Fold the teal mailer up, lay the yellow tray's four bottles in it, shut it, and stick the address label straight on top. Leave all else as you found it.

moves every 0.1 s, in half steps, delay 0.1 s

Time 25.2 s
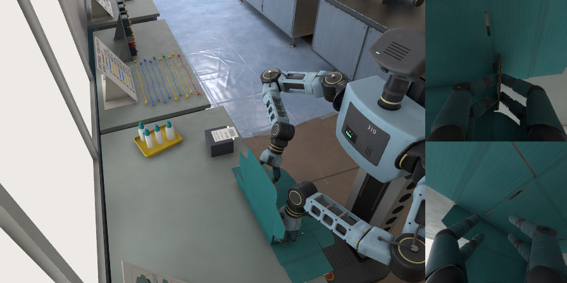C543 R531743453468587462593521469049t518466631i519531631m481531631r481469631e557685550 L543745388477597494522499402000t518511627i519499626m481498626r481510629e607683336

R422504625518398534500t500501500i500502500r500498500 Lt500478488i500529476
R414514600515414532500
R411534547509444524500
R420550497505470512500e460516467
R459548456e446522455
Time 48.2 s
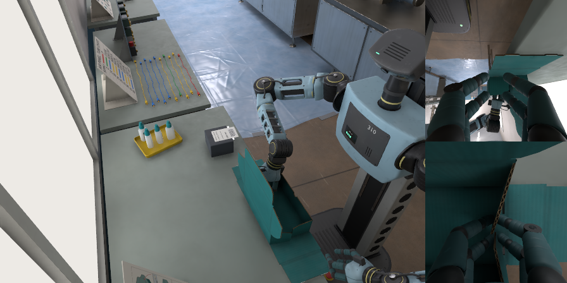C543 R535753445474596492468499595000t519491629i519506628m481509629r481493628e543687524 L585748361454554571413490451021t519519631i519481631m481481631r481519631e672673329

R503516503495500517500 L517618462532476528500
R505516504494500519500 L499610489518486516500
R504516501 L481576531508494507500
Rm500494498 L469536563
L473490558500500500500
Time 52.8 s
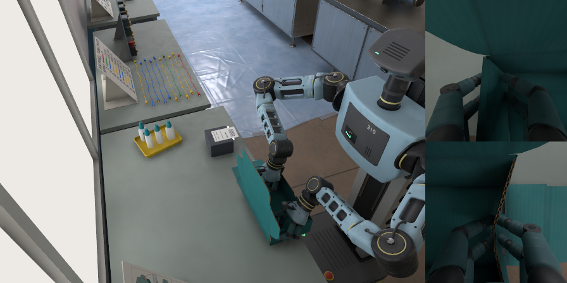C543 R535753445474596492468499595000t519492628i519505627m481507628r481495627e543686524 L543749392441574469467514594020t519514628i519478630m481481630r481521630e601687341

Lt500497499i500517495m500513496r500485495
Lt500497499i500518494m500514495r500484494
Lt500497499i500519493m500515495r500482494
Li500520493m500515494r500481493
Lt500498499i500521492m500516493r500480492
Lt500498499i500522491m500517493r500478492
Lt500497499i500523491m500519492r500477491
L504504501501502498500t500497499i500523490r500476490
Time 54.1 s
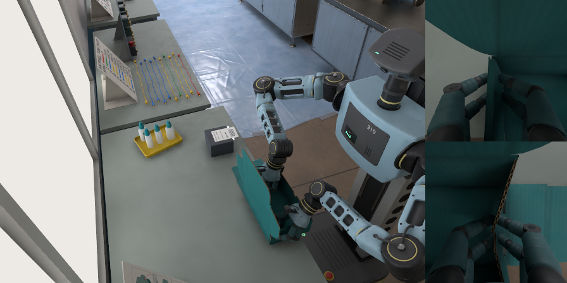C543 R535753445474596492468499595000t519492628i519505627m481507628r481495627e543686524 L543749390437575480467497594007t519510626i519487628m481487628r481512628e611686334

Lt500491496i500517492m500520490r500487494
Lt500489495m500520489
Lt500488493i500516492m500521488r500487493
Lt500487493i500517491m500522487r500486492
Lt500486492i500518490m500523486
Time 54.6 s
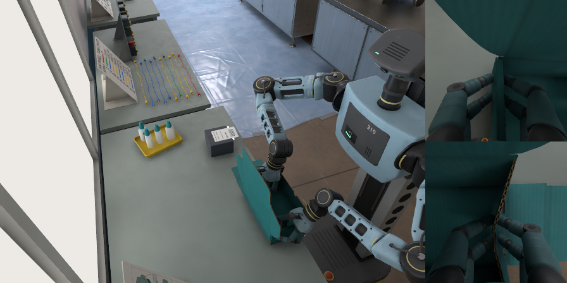C543 R535753445474596492468499595000t519492628i519505627m481507628r481495627e543686524 L543748389434574488468487594003t518511626i519491627m481488627r481508627e615686332

Li500519489m500524486r500484491
Lt501485492m500525486
L503502503494498500500t501487493m500525485
L502508504480498498500t501491496i500512494m500518491r500491496
L503514505469498499500t500494497i500507497m500513494r500496498
L503520505466498499500t500497499i500504499m500509497r500499500
L503526505473500500500i500502499m500506498r500502501e457512531
L505530504482500503500t500499499i500502499m500503499r500503501e468510525
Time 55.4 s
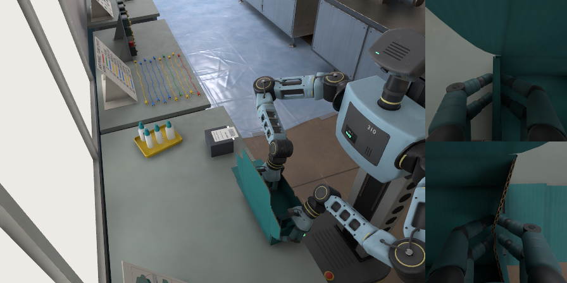C543 R535753445474596492468499595000t519492628i519505627m481507628r481495627e543686524 L543750389434571475467503594005t519510626i519488628m481489627r481511628e607688336

Rt499523485m500464469r500534472 L503526503490500502500t500503502i500505497r500497498
Lt500504502i500505498m500502499r500497498
Lt500504502i500504498m500501499
Lt500503501i500504499m500501500r500499500
Li500504499m500501500
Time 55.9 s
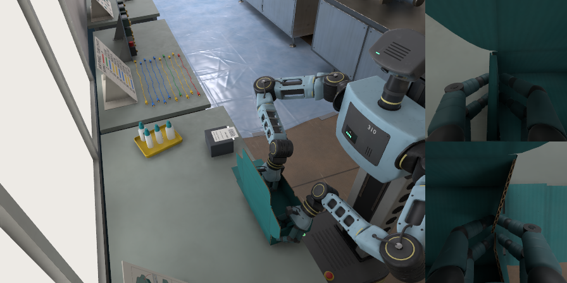C543 R535753445474596492468499595000t519492628i519505627m481507628r481495627e543686524 L544751390436572473468507595010t519513628i519487628m481488627r481511627e605687337

Li500503499m500501500
Lt500496500i500508498m500506499r500495499
hold
hold
hold
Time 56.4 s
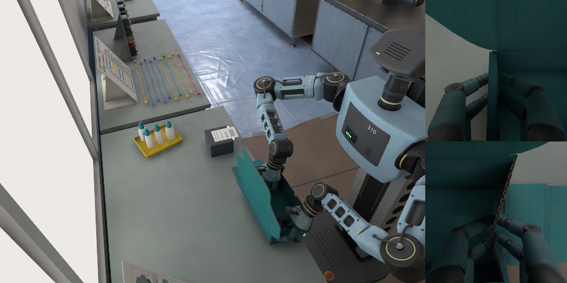C543 R535753445474596492468499595000t519492628i519505627m481507628r481495627e543686524 L544751390436572473468507595008t519511628i519487629m481489628r481511628e605687337

hold
hold
L502512501496500505500t500492496i500519491m500516492r500485492
R500502500500500500500t500518490i500473482m500470478r500527480 L503504503499500502500t500482490i500533479m500530481r500471481
Rt500506497i500490495m500489494r500510495 L503504503499500502500t500478486i500538471m500536473r500465473
Rt500499500i500501500m500501500r500499500 Li500538471
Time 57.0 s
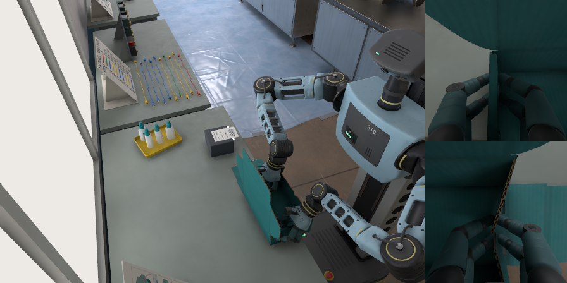C543 R535753445474596492468499595000t519492628i519505628m481508628r481495627e543686524 L544751390437573474468507595003t519508627i519489628m481491628r481510628e605687337

Rt500497500i500503500m500503500r500497500
R503502500t500496500i500505500m500504500r500495500
Rt500492501i500510502m500508501r500490502
Rt500491502i500513503m500510502r500489503 Li500537472r500465473
Ri500509503m500511503r500491503 L503504500
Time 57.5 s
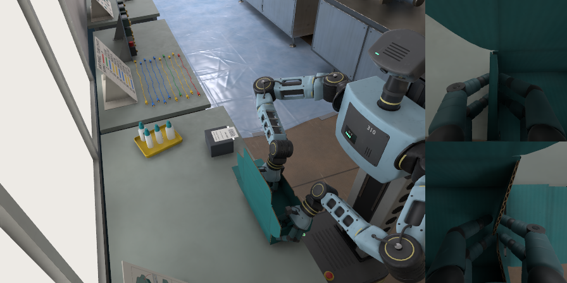C543 R535753445474596492468499595014t519484629i519514629m481516629r481486629e543686524 L544751390437573473468507595002t519508627i519489628m481491628r481510628e605687337

R502494501t500498502i500504502m500508503r500495502
R500468506501498496500r500497502
R499436513502500491500i500499500
R499408523499514489500
R499400534493534486500m500499501
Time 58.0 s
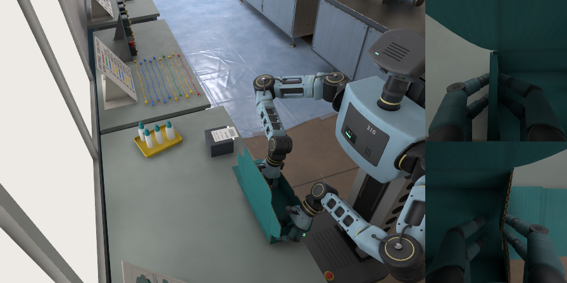C543 R535745446478597493469500595021t519482631i519519631m481524632r481481631e543683526 L544751390437573473468507595002t519508627i519489628m481491628r481510628e605687337

R499412547487564481500m500496500r500501500
R499434558483588471500m500495499e525474562
R499462568482608460500m500495499
R498482575483618450500m500497499r500499500
R498494578488624444500t500499500i500501500r500499500
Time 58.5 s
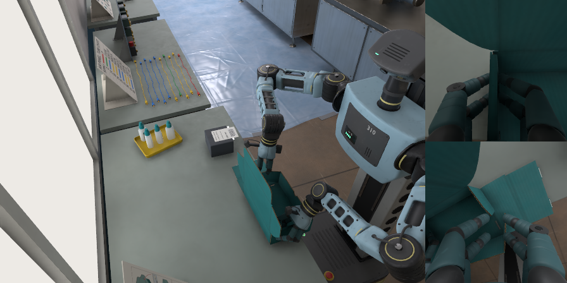C543 R535733458494599490531511595020t519482631i519518631m481519631r481482631e549678539 L544751390437573474468507595002t519508627i519489628m481491628r481510628e605687337

R498500578493626441500
R501506575502622440500
R501516568506610444500
R504552541509576460500
R503586508506540478500
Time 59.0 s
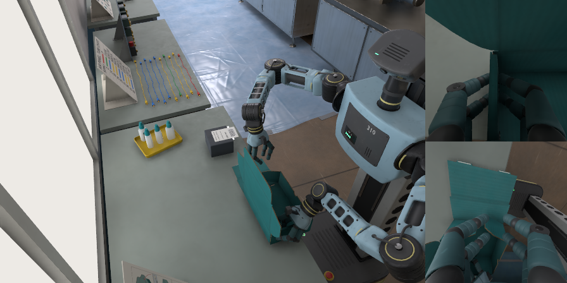C543 R535735472523596482590486541022t519481631i519519631m481519631r481481631e557680550 L544751390437573473468507595002t519508627i519489628m481491628r481510628e605687337

R497586470e478526470
R489560440e461522447
R489524418
R500502406
R522492405
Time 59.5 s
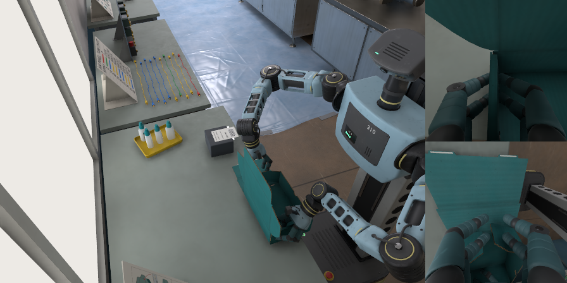C543 R534747461526595482592482535022t519481631i519519631m481519631r481481631e550684540 L544751390437573474469507595002t519508627i519489628m481491628r481510628e605687337

R544490414
R558490434
R561494455
R545496476m500501500
hold
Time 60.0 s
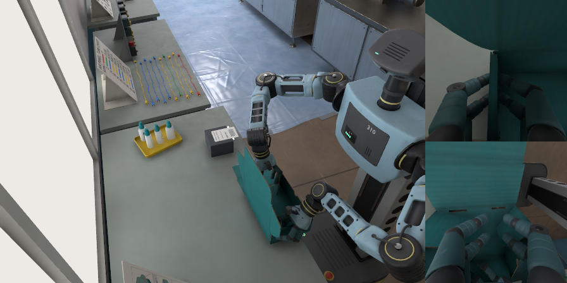C543 R543745448525595482592483535022t519481631i519519631m481518631r481481631e546686532 L544751390437573474469507595002t519508627i519489628m481491628r481510628e605687337

hold
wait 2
Rm500502501
R500496503
R487468515495502503500
R474438533488502505500
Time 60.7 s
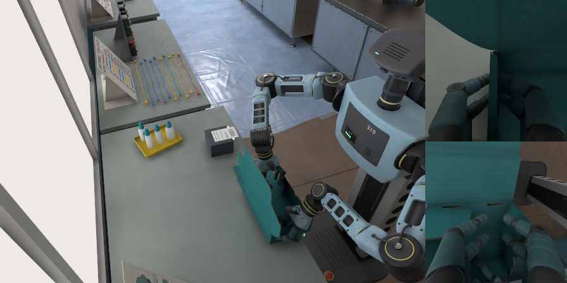C543 R544745448525595482592483535022t519481631i519519631m481519631r481481631e546686533 L544751390437573474469507595002t519508627i519489628m481491628r481510628e605687337

R466428572474506512500 L504504498499500502500
R470440610459508517500m500501500
R482472636449512516500m500500499
R492502645441514512500
R504534644437516505500m500499500
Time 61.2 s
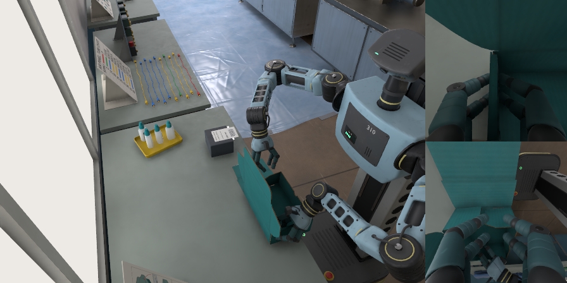C543 R538734466515589457595499532022t519481631i519519631m481520631r481481631e568678560 L544751390437573474469507595002t519508627i519489628m481491628r481510628e606687337

R508554643433516500500
R507570640433518497500
R506580633433520497500
R500596609435524498500
R494610577441528501500
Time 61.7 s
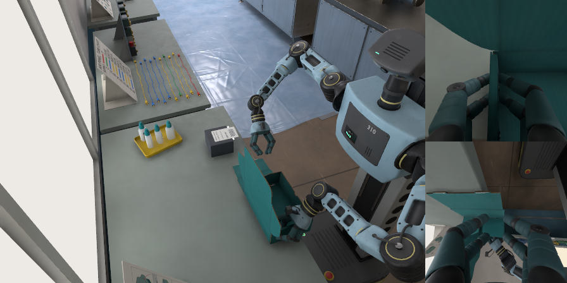C543 R540746493510558419598509518022t519481631i519519631m481519631r481481631e588672570 L544751390436573474469507595002t519508627i519489628m481491628r481510628e606687337

R491618540458524503500
R495610506475516502500
R506574463489506501500
R512536428
R511488433t499498500 Lt500480488r500465472
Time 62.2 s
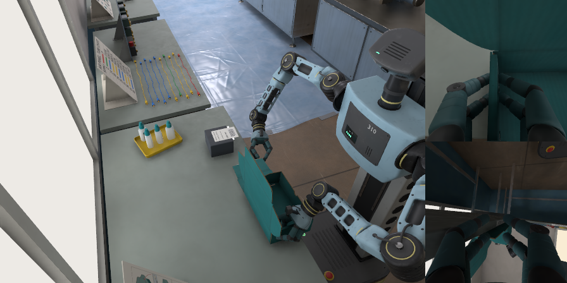C543 R539767498498536407599512503020t519482631i519519631m481519631r481481631e578683565 L544751391436573474469507595002t519508627i519489628m481491628r481510628e605687337

R505454451501494498500
R500428470503488497500r500498500
R496414478506480500500
R491414476508468509500t500495500
R484418470510460522500
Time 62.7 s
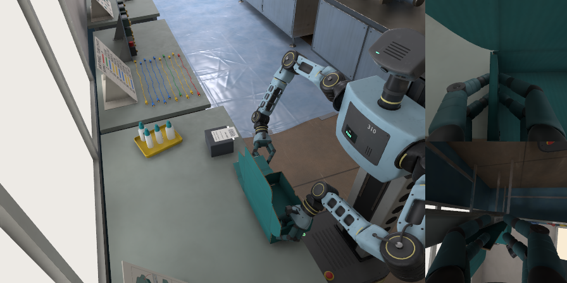C543 R541757491502538407599510506019t518484631i519519631m481519631r481481631e582677568 L544751391436572474469507595002t519508627i519489628m481491628r481510628e606687337

R479430463516458527500t501498500
R472438454519464527500
R462440443523476523500t500501500
R456442432524484524500t500498500i500503500m500503499r500495500
R454448422519484554500m500503500r500494501
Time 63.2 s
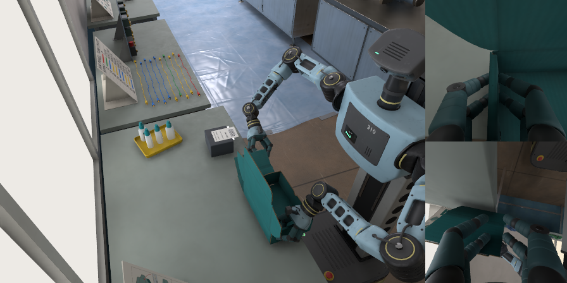C543 R535744483517551416592524533023t519480631i519519631m481519631r481482630e579677566 L544751390437573474468507595002t519508627i519489628m481491628r481510628e606687337

R452454415513476591500r500493501
R455466418509468620500r500494501
R458474423510462631500t500497500i500503500m500504500r500492501
R463482427514458632500i500503500r500492501e478500489 Le500504500
R470488428518458628500r500492501
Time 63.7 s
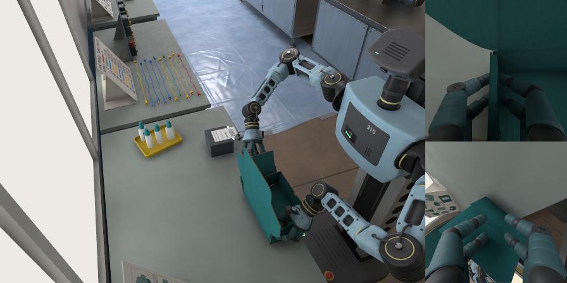C543 R525737467492563423549570552030t519477631i519523631m481523631r481476631e575677564 L544751390437573474468507595002t519508627i519489628m481491628r481510628e605687337

R483494426520460614500
R498500426522466594500
R511502430518476567500
R516502439515488543500r500499500
R514502457509496524500r500499500
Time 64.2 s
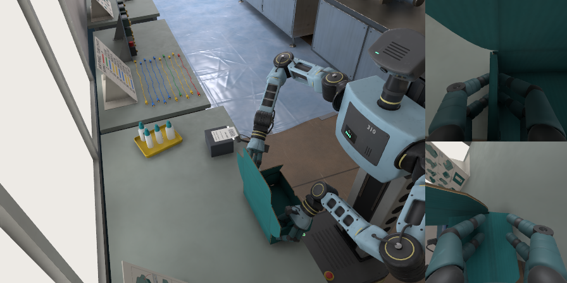C543 R522736453467559427481572567033t519475631i519525631m481525631r481474631e567680559 L544751390437573473468507595002t519508627i519489628m481491628r481510628e606687337

R508502475506500511500
Rr500498501
Rr500499501
Rr500500501
hold
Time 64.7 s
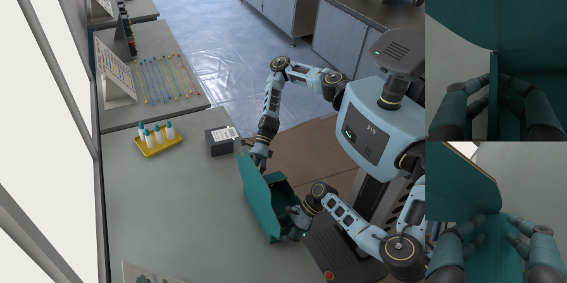C543 R523736448463559428475568569033t519475631i519525631m481525631r481473631e565681558 L544751390437573474468507595002t519508627i519489628m481491628r481510628e605687337

R507510495513502503500
R514514491536504513500r500501500
R516520485555506522500
R516526482568506528500r500502500e426518421
R513534482573506532500e416518399
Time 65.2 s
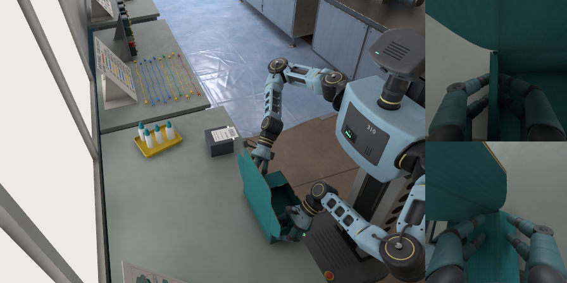C543 R524738447457568441471552581033t519475631i519525631m481525631r481473631e558684551 L544751390437573474468507595002t519508627i519489628m481491628r481510628e605687337

R512542484576504535500
R511548488573504535500r500502500
R509554489570502532500
R508546494557502526500t500503500i500494499m500494499r500507499
R506532500538500517500t500505499i500491498m500491498r500510498
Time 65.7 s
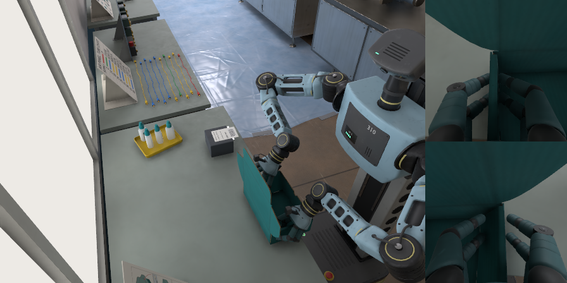C543 R525747444439576479467499594033t519475631i519525631m481525631r481473631e544689527 L544751390437573474469507595002t519508627i519489628m481491628r481510628e605687337

R503516505t500506499i500491498m500490498
R503508505509500502500t500505499i500490498m500491498r500509498
Rt500504498i500489497m500492497r500509497
Rt500503499i500489497m500491497r500511497
Rt500503499i500488496m500490497r500512496
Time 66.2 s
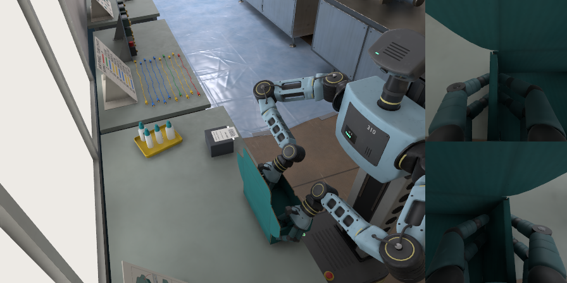C543 R525749445434574488468486594022t519483629i519522631m481519630r481477630e543690523 L544751390437573474469507595002t519508627i519489628m481491628r481510628e605687337

Rt500503500i500486496m500490497r500514496
Rt500503499i500485495m500488496r500515495
Rt500503499i500484495m500487495r500516495
Rt500503499i500483494m500486495r500518494
R504504501t500503499i500482494m500485494r500519494
Rt500503499i500481493m500484494r500520493
Ri500480492m500483493r500521492
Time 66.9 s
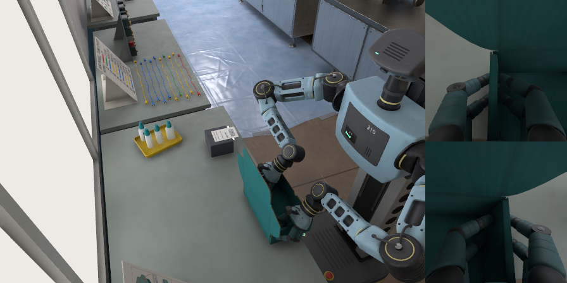C543 R525749445434574489468487594016t519488628i519520630m481517630r481477630e543690523 L544751390437573474469507595002t519508627i519489628m481491628r481510628e605687337

R503504503493498496500t500503498i500479491m500482492r500523491
R502500507480498493500i500478491m500481492r500524491
R499498513467498487500t500504498i500477490m500480491r500525490
R498496514459498486500t500505498m500480491
R499494513464498487500t500507497r500522490
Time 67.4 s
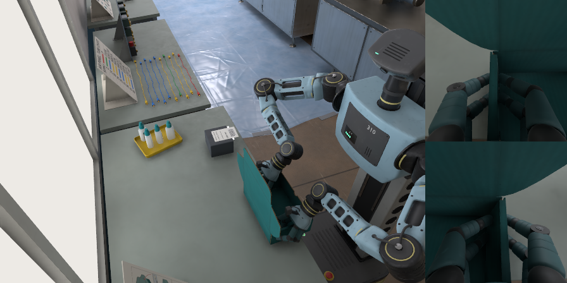C543 R525749446438575479468500595010t519488627i519515629m481514629r481483629e547689532 L544751390437573474469507595002t519508627i519489628m481491628r481510628e606687337

Rt500508497m500481491
R502496504488500495500t500510496m500481491r500515493
Rt500515494i500483493m500477489r500515494
Rt500516493i500482492m500476488r500516493
Rt500517492i500481491m500475486r500517492
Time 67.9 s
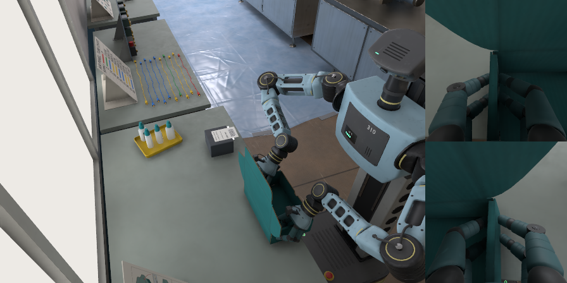C543 R524749447441575469467513594004t518489627i519509627m481511628r481491627e550689538 L544751390436573474469507595002t519508627i519489628m481491628r481510628e606687337

Rt500517491i500480489m500474485r500518490
Rt501518491i500479488m500473484r500519490
R501500498502500501500t501517491i500478487m500472483r500520489
R503504497512502508500t501516492i500480489m500473484r500518490
R503510497522502517500t500513495i500486493m500479489r500512494
R504518495527502521500t500510496i500490495m500483492r500508496e475512443
R505524497524500521500t500507497i500492496m500487494r500505498e472496438
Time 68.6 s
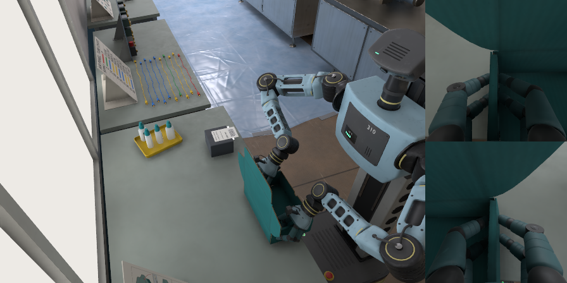C543 R524749447437574475467504594003t519490628i519510628m481510628r481491628e547690533 L544751390437573474469507595002t519508627i519489628m481491628r481510628e606687337

R505528497518500516500t500505498i500493497m500490496r500504499e471480442
R504530498512500511500t500502500i500490496m500491497r500508497e474474451
R502528501i500491496m500492497r500508497e484482464
Rt500501500m500493497r500507497e491494476
Ri500492497m500494498r500506498
